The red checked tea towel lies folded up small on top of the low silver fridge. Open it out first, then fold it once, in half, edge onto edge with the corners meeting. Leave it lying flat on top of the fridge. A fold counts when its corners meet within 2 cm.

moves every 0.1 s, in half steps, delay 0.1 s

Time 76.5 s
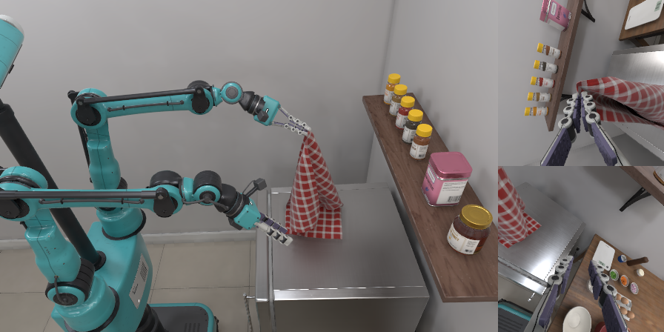C540 R502698407566575499524477406035e355633398 L527670487585548478448574458002e367634488

R423586466515516532500 L464498410500536496500
R424586471513516531503 L464496410500536498500
R430586473511516531500 L464496412502536502500
R434584478511514533500 L466496414502536502500
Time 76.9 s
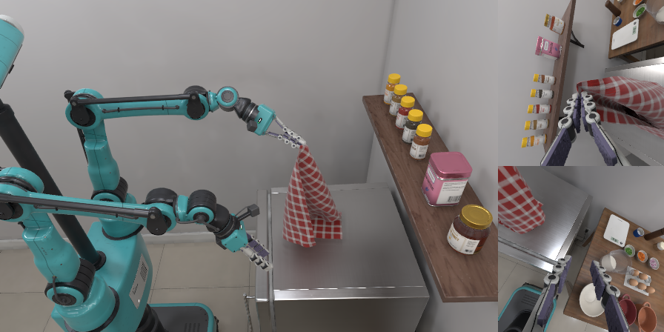C540 R489714401551586499516490402041e353633397 L522670471580546461442576471002e364634487

R438584480511512533500 L468496417500536502500
R439584482511510533504 L468496419498534502500
R441582486511506531500 L468496419498534502500
R447576491511506529500 L469496425498532502500
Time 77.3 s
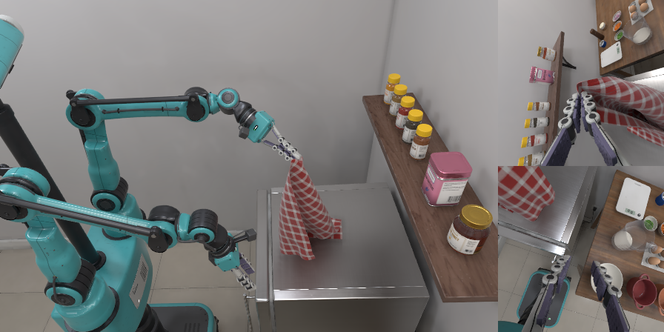C540 R478730397533594502509499400045e358633397 L516670455569547445436575484002e365634487

R464550495508504521500 L479496450498522500500
R482522498
hold
hold
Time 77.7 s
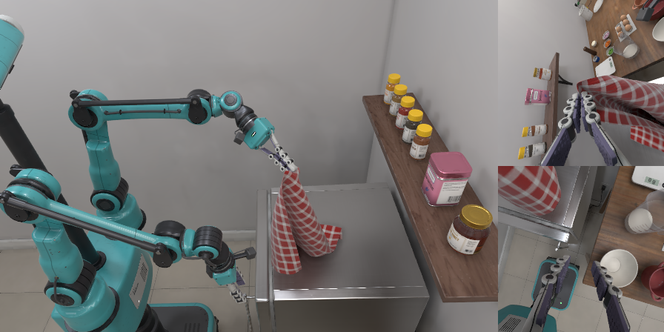C540 R471741395520598507506506400045e364634396 L513670445560547435434575493002e367634486

hold
hold
hold
R498498502
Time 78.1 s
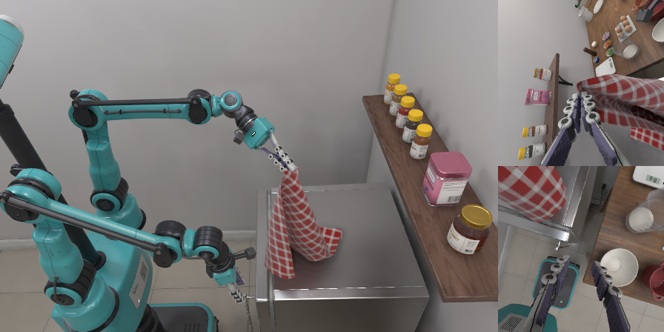C540 R471741395520598507506505400045e364634396 L513670445560546435434575493002e367634486

R498498502 L496498502
hold
hold
hold
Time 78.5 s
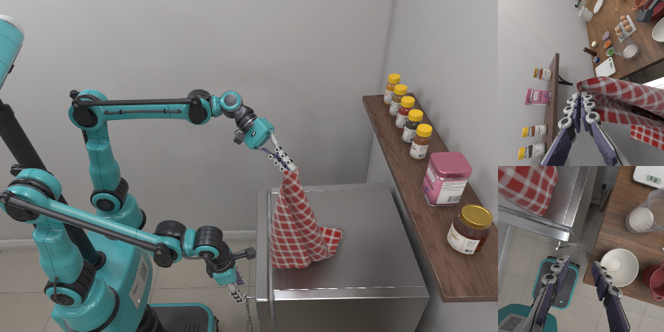C540 R471741395520598507506505400045e364634396 L513670445560546435434575493002e367634486

hold
hold
hold
hold
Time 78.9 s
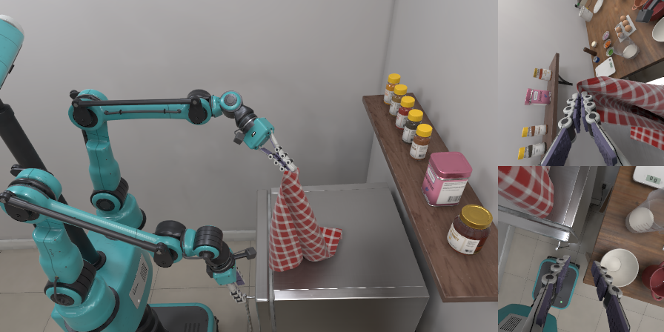C540 R471741395520598507506505400045e364634396 L512670445560546435434575493002e367634486

hold
hold
hold
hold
